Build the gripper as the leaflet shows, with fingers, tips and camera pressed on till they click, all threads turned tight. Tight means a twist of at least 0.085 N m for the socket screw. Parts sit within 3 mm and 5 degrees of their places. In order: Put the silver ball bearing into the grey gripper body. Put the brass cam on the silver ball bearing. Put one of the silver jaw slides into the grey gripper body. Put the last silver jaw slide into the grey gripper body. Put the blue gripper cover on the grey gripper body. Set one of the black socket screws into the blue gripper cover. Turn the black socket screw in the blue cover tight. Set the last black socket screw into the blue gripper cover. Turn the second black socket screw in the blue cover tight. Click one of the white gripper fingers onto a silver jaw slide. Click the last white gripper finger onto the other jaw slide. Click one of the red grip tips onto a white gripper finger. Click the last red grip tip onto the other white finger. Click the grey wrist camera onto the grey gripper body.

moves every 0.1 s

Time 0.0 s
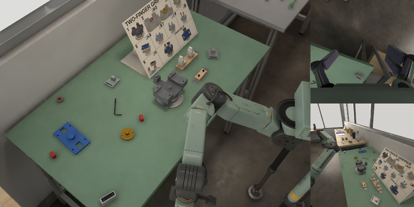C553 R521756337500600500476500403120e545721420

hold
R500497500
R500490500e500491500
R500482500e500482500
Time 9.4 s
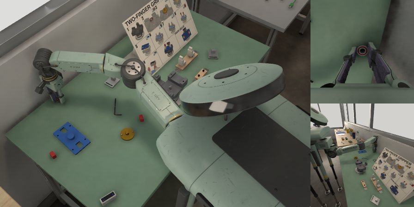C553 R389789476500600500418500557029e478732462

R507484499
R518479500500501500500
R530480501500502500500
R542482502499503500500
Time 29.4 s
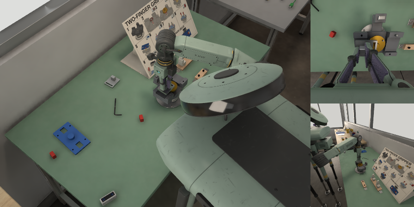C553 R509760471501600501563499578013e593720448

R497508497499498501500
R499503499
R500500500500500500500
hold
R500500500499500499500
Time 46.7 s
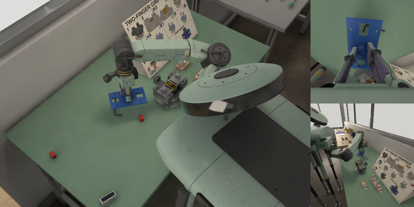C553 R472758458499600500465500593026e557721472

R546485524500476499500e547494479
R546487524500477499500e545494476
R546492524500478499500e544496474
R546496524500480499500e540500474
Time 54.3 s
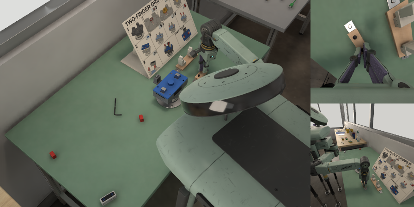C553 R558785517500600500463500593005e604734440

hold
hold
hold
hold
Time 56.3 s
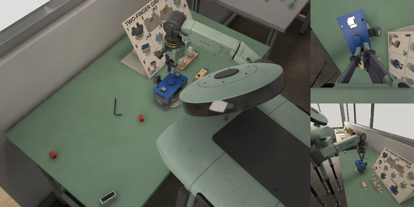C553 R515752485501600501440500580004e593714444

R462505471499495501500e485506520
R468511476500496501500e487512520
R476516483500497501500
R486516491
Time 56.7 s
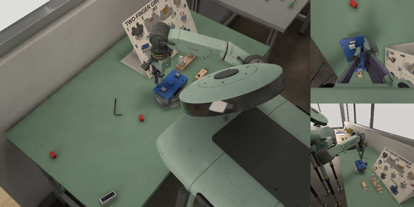C553 R503757476501600501436500577004e588716451

R495514497
R499509500
hold
hold
R501500500
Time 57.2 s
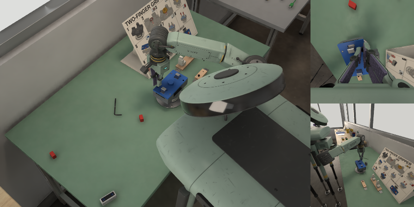C553 R502761475500600501436499577004e587717452

R501501500
R501503500499500500500
R501504500
R500505500
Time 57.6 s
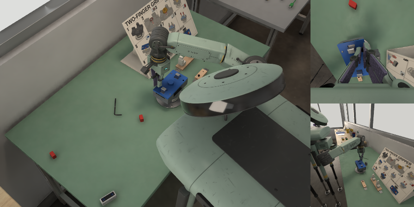C553 R502762475500600500436500577004e588718452

R500506500
R500505500
R500503500
hold
hold
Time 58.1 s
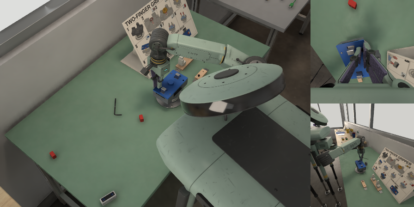C553 R502764475500600500436500577004e588719452

R500501500500515500500
R500500500500531500500
R500500500500543499500e499490496
R500500500500550499500e499493497
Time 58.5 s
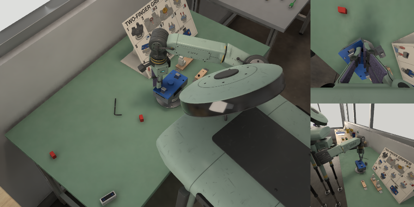C553 R502764475500600500463500593004e588715451

R500500500500546500500e499499500
R500500500500534500500
R500500500500502500500
R501500500500471500510
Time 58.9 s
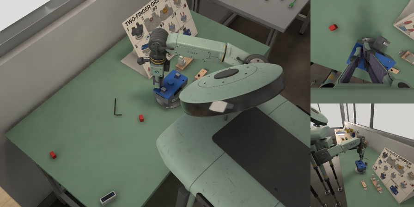C553 R502764475500600500513500599004e588715451

R501500501500454500507
R501500501500447500500e499519510
R500500500500445500500e498510506
R500500500500446500500e499501501
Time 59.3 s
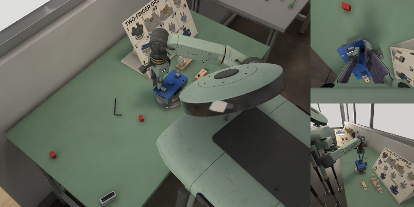C553 R502764476500600500442500581013e588723455

R500500501500445500500e500500500
R500500501501445500500e500500500
R500500500500445500500e500499500
R501500500500446500500e500502501
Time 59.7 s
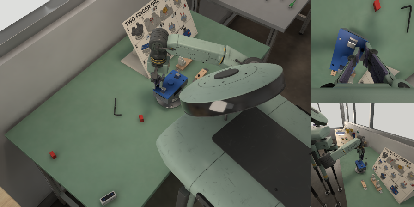C553 R502764476500600500401500512013e588722455

R501500501500449500500e500498499
R500500501500460500494e499497499
R500500500500493500500
R500500499500527500500
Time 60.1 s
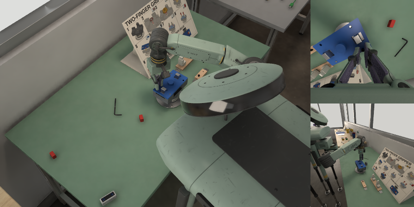C553 R502764476500600500407500463010e588721454

R501500499500546500500e501475486
R501500499500553500500e501481489
R500500499500556500500e500490494
R500500499500557500500e499498499
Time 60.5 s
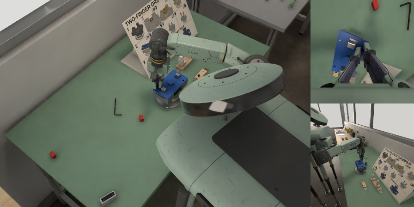C553 R502764476500600500404500527006e588714450

R500500499500554500500e499503502
R500500499500555500500e499499500
R500500500500554500500e499499500
R500500500500555500500e499503502
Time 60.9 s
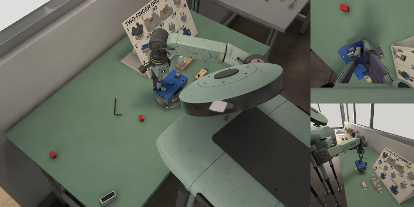C553 R502764475500600500464500593006e588714450

R500500500500551500500e499501501
R500500500500541500500e499500501
R500500500500508500500
R501500500500473500507
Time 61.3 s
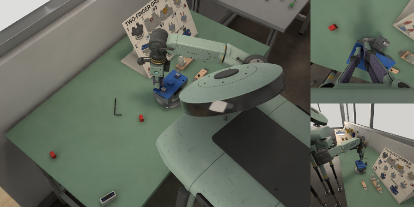C553 R502764475500600500514500599006e588716451

R501500500500454500500
R501500501500447499500e498518510
R500500501500445499500e498506504
R500500501500444500500e500498499
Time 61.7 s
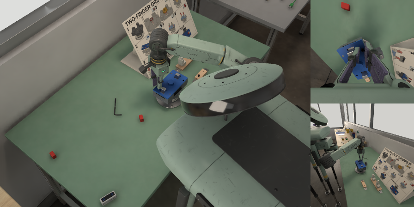C553 R502764476500600500443500582013e588723455

R500500500500444500500e501496498
R500500500500445500500e500501501
R500500500500445500500e500500500
R500500501500446500500e500501500
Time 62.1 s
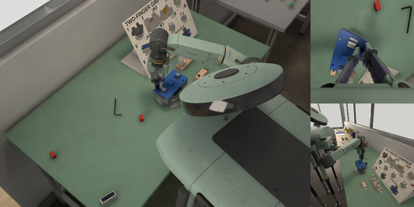C553 R502764476500600500401500511013e588722455

R501500501500450500500e500499499
R501500501500461500494
R500500500500494500500e500496498
R500500499500527500500
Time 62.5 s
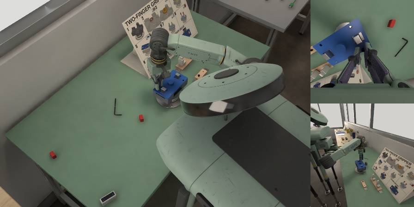C553 R502764476500600500407500463009e588723454

R501500499500546499500
R501500499500554500500
R500500499500557500500e500486492
R500500499500555500500e500497499
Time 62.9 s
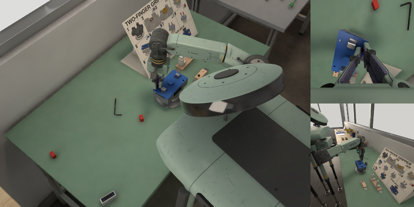C553 R502764476500600500407500537006e588714450

R500500499500555500500e500501501
R500500499500555500500e500501501
R500500500500555500500e499501501
R500500500500555500500e499499500
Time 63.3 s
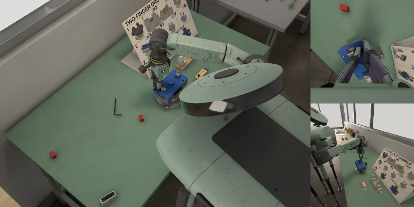C553 R502764475500600500465500594006e588715450

R500500500500551500500e499502502
R500500500500543500500
R500500500500526500500
hold
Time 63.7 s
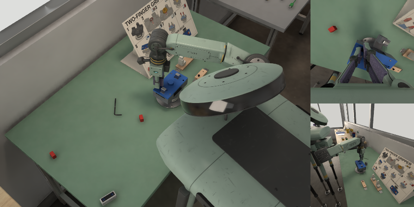C553 R502764475500600500525500597006e588713449

R500500500500501500500
hold
R500500500500497500507
R500500500500481500500
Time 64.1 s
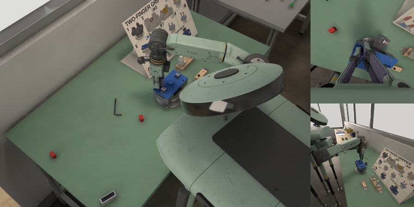C553 R502764475500600500525500597007e588713449

R501500501500464500500
R501500501500452500500
R500500501500448500500
R499500500500445499500e498511507
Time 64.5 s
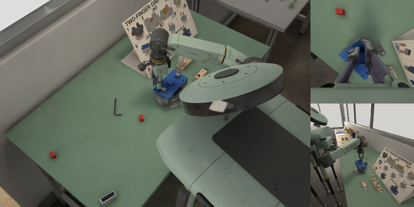C553 R502764476500600500460500592013e588723455

R500500500500445499500e499498500
R501500500500445500500e499500500
R501500500500445500500e501499499
R500500501500445500500e500500500
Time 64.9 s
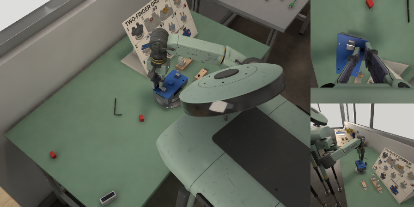C553 R502764476500600500405500532013e588723455

R500500500500446500500e500500500
R500500501500451500500e500500500
R501500501500459500494e501495497
R501500500500492500500
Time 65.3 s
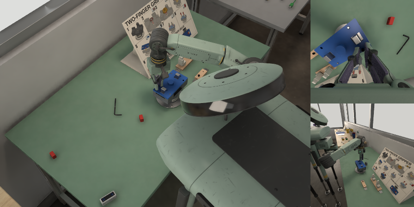C553 R502764476500600500408500461013e588722454

R500500499500527500500
R500500499500546500500e500476487
R501500499500553500500e500486492
R500500499500556500500e500493496
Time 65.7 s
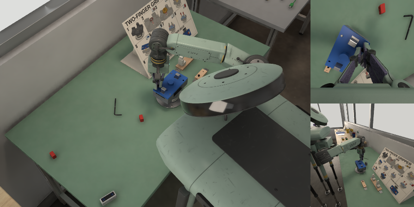C553 R502764476500600500402500517006e588715450

R500500499500555500500e500496498
R500500499500556500500e499499500
R500500499500555500500e500500500
R500500500500554500500e499501501
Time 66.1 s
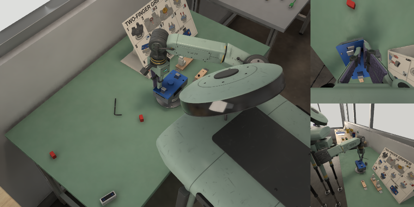C553 R502764475500600500439500579006e588714450

R500500500500553500500e499501501
R500500500500550500500e499499500
R500500500500540500500e499499500
R500500500500507500500
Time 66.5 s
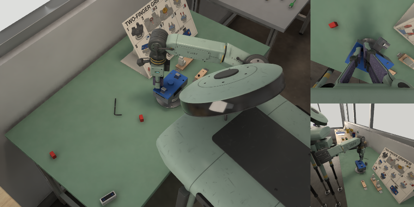C553 R502764475500600500517500599006e588714450

R501500500500473500507
R501500500500454500500
R501500501500447500500e498518510
R500500501500445500500e498510506
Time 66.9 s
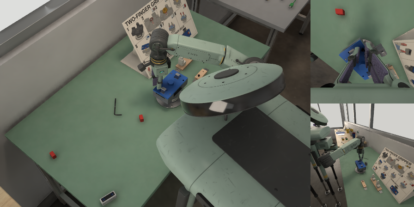C553 R502764476500600500461500592013e588722454

R500500501500444500500e499501501
R500500500500444499500e499500501
R500500500500446499500e499499501
R500500500500444500500e500498499
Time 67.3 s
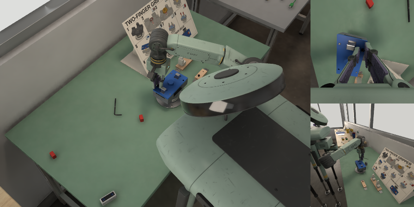C553 R502764476500600500405500532013e587723455

R500500501500445500500e501501500
R501500501500449500500e501499499
R501500501500460500494e501498498
R501500500500493500500
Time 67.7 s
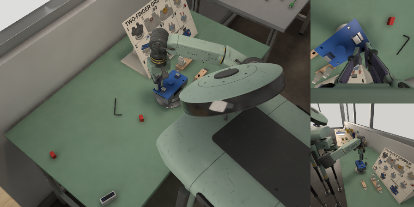C553 R502764476500600500408500460013e588722454

R500500499500527500500
R500500499500546500500e501476487
R501500499500553500500e500481490
R500500499500555500500e500489494
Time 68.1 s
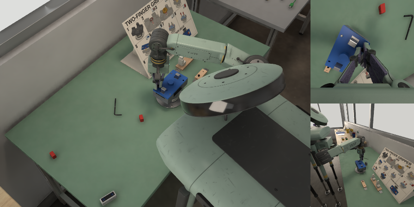C553 R502764476500600500400500507006e588715451

R500500499500555500500e500497498
R500500499500555500500e499498499
R500500499500555500500e500499500
R500500500500556500500e500503502
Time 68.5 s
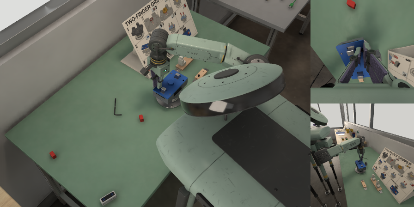C553 R502764475500600500447500585006e588714450

R500500500500553500500e499500500
R500500500500551500500e499500501
R500500500500541500500
R500500500500507500500
